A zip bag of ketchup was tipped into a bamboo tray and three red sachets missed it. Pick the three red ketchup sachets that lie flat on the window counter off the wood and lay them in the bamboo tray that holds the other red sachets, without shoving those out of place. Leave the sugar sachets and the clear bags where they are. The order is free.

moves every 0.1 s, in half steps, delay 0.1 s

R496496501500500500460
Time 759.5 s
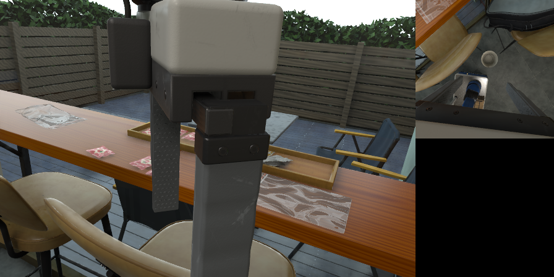C520 R496542299501600500531500405128

R495498512501502496460
R493502531501504491460
R486506557501506491500
R482510579501508496460
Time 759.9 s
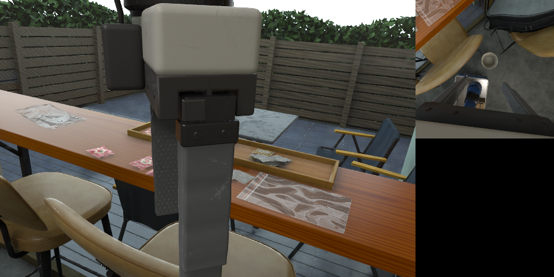C520 R494543307505600501528499404088

R478512599501514502469
R477516614502520506500
R475518623502522506500
R476518625500524506500
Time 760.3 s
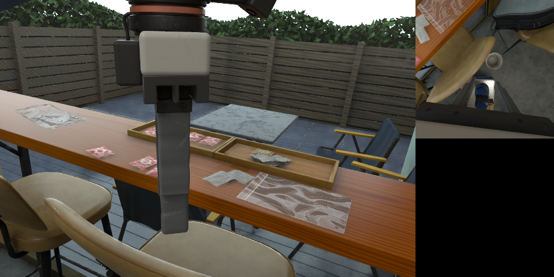C520 R490547330502600500514499401057

R476518625501526504500
R475518623503528501500
R473518623503528501500
R474518625503528501500
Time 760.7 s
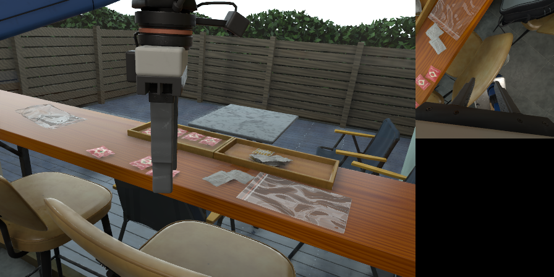C520 R485552355501600499495499400057

R474518625503528501500
R473518623502528499500
R475520623502526499500
R475522623503524501500
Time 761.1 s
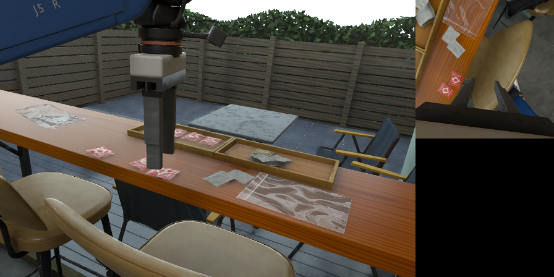C520 R480555377501600499478499402057

R477524616503522501500
R480528606503518501500
R483530587502512499500
R487534567502508499500
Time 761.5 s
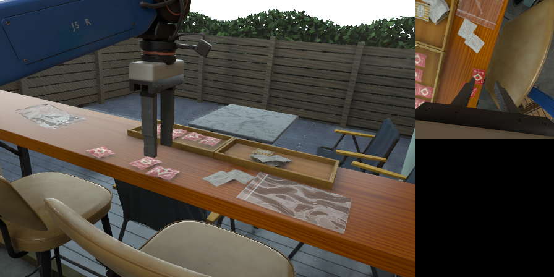C520 R475562401501600499465499406057

R490534543
R494530523503502501500
R496518508
R498506501
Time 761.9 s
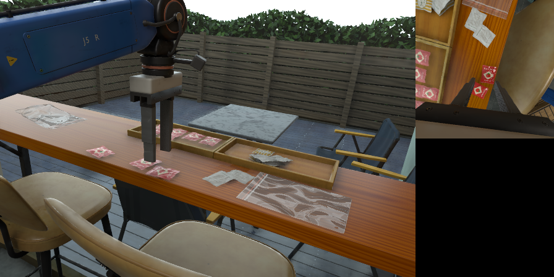C520 R474568405500600500464500407057

hold
hold
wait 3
R497494499
hold
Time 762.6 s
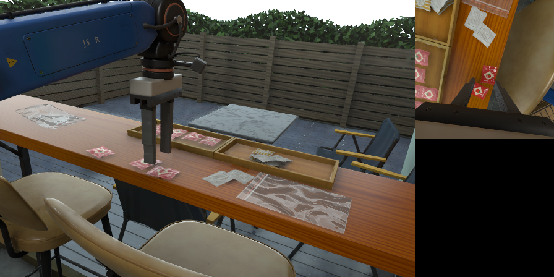C520 R474568405500600500464500407057

hold
R497496499
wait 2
R501500496
R504502492
R503502491
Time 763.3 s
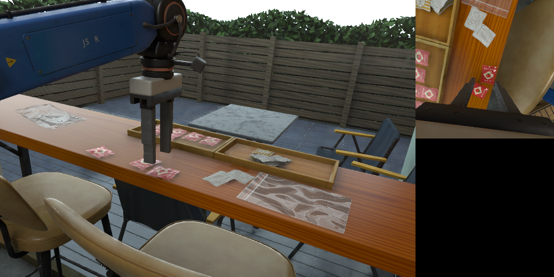C520 R475568404500600500464500407057

R503502491
R503502491
R506504492
R504502492
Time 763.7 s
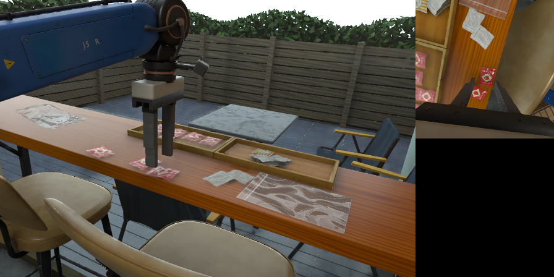C520 R476569403500600500464500407057

R504502492
R504502492
R503506495
R501508496
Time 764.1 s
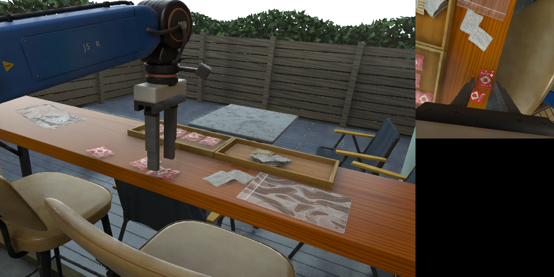C520 R477571401500600500464500407057

R499508498
R497508499
R498508501
R497506499
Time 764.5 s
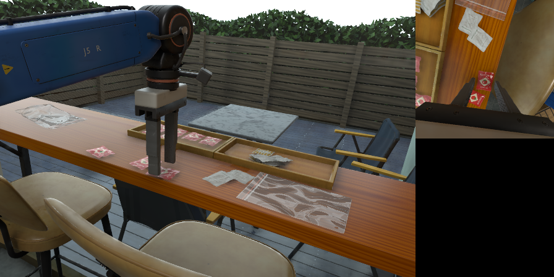C520 R477573401500600500464500407057

R498506501
R497506499
R498506501
R497504499
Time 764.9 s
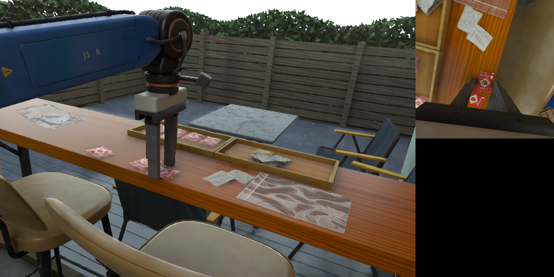C520 R477575401500600500464500407057

R497506499
R497496499500500500460
R498496501500500500460
R498496501500500500460
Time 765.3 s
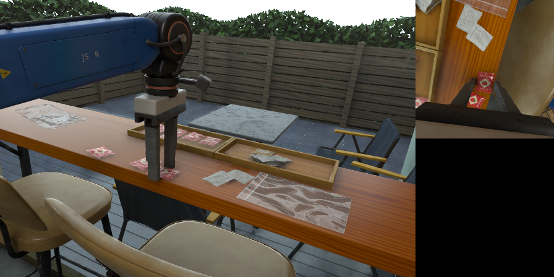C520 R477576401500600500464501407057

hold
R497496499500500500462
hold
hold
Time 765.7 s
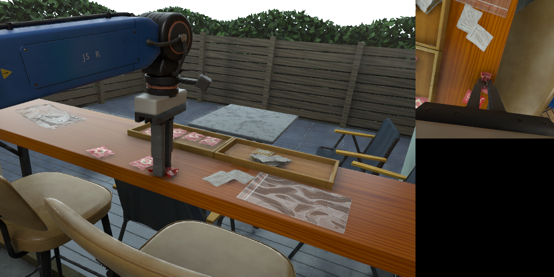C520 R477576401500600500464500407006

hold
hold
R499498498500500500507
hold
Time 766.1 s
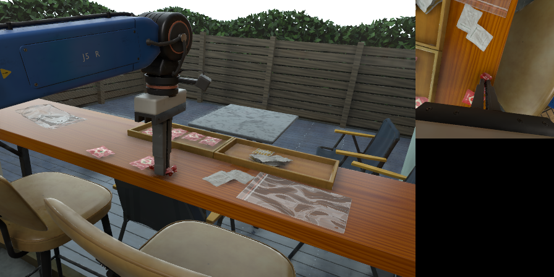C520 R477576401500600500464500407006

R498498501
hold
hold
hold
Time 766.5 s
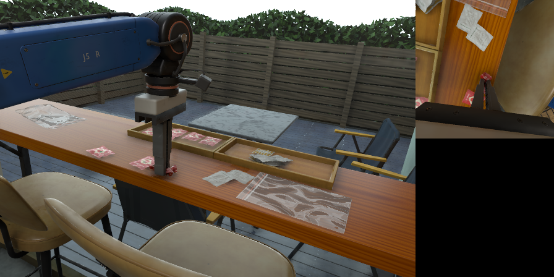C520 R477576401500600500464500407006

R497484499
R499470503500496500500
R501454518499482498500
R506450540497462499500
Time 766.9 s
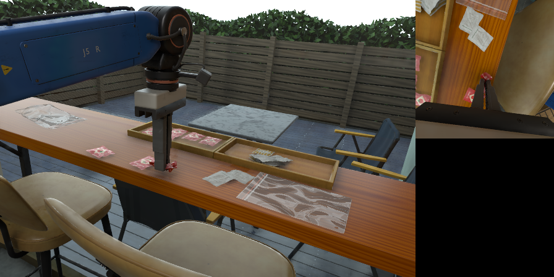C520 R477571403500600500468501405009

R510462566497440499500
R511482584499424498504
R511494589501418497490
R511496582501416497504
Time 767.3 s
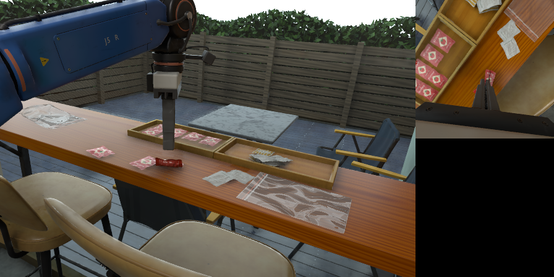C520 R480566420502600500524500403003

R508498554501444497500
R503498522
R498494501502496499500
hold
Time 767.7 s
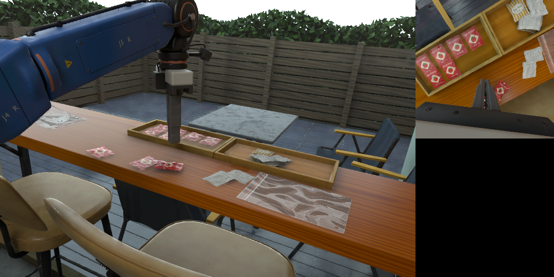C520 R481566425503600501541500409003

hold
R497500484500508500540
R497502470500520500540
R497504451501536502528
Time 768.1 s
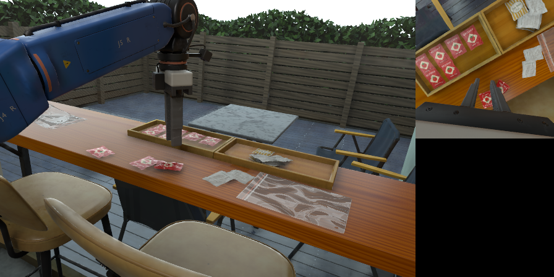C520 R481567422503600501536500407043

R497508444499548503500
R497508442499550503500
R495508451499542503500
R496504461501530502500
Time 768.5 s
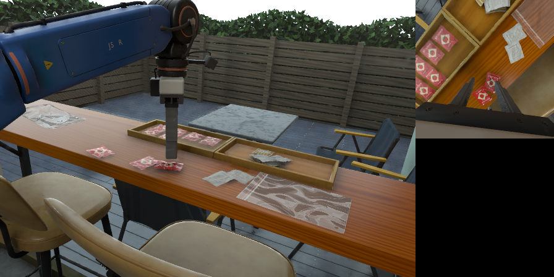C520 R480569411500600500501500400059

R498502473501518502500
R498498486500508500500
R498498494
hold
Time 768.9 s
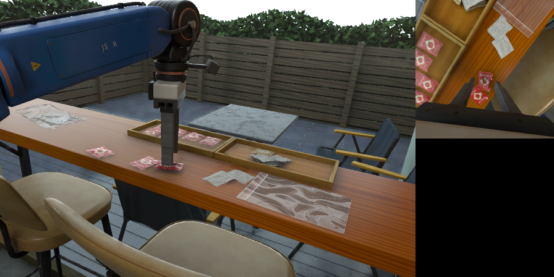C520 R481570408500600500496500400059

hold
R498506501
R496518501
R496522499
R497518499
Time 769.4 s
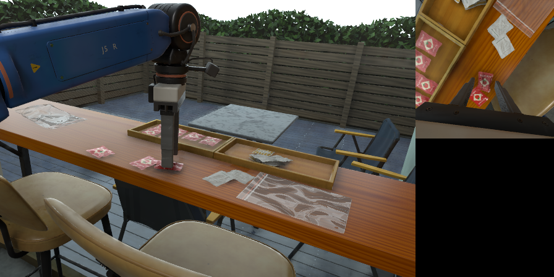C520 R480573408500600500496500400059

R497512499
R497506499500498500460
R497500499500498500460
R500498500500500500460
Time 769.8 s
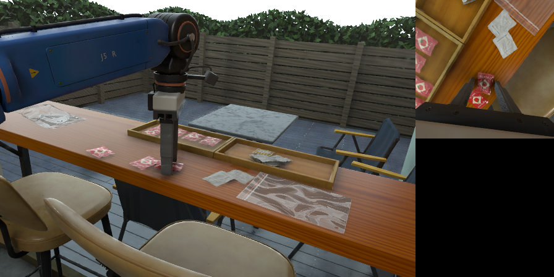C520 R480575408500600500497500400059

hold
R498498501500500500460
R497496499500500500490
R497496499500500500490
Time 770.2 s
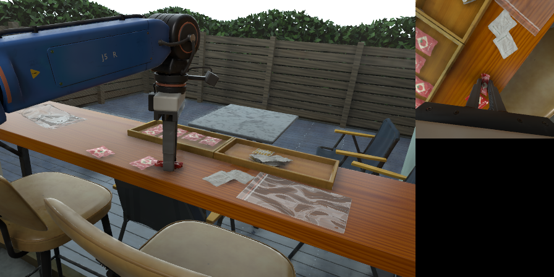C520 R480576408500600500496500400020

R497498499500500500490
hold
R498496501500500500497
hold
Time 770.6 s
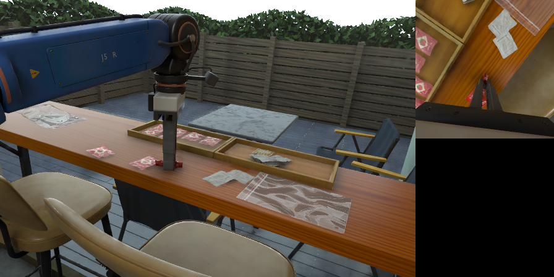C520 R480576408500600500496500400009

hold
hold
hold
hold
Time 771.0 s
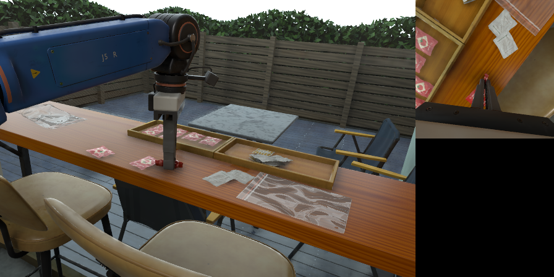C520 R480576408500600500496500400005

R497484499
R499470503502498499500
R501454516501482497500
R504450539499464498500
R506462567499442498500
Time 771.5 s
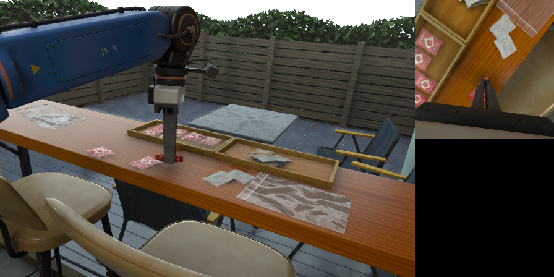C520 R481568412501600500509500400005

R508480586501426497500
R510492593501418496500
R510496593503418495500
R509500591503420497500
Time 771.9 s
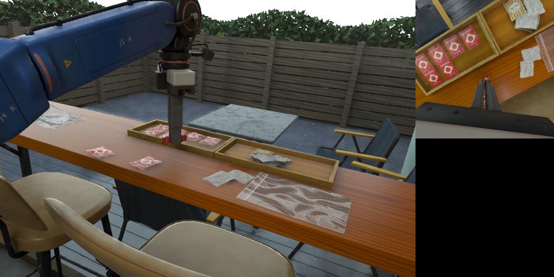C520 R482566428503600501554500416005

R508502587504426499500
R506510575502444499500
R506518559501462497500
R502522533502480499500
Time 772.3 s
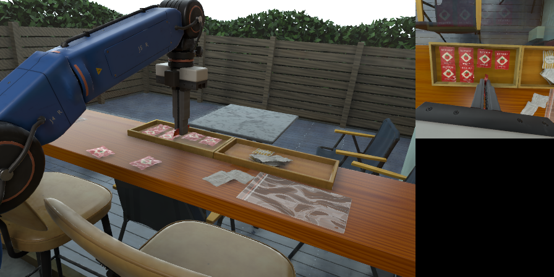C520 R484568445503600504586500449005

R500522513502494499535
R499512498
hold
R499498498
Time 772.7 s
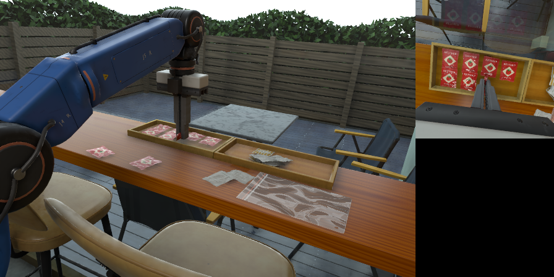C520 R484572448503600505588500453005

hold
hold
hold
hold
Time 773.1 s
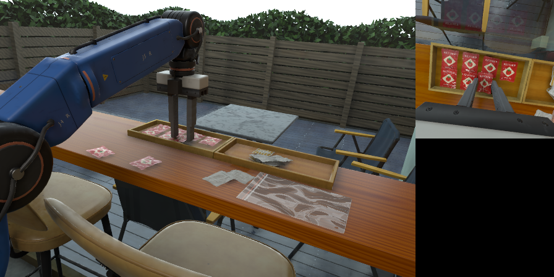C520 R484572448503600505588500453040

hold
R494478495500498500500
R484460490500492500520
R455460476500472500500
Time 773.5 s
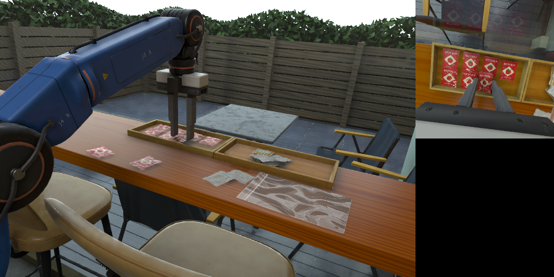C520 R482568447503600505590500457040

R423474461498452501500
R402484448496430501500
R398492448496418501500
R398494448496412501500
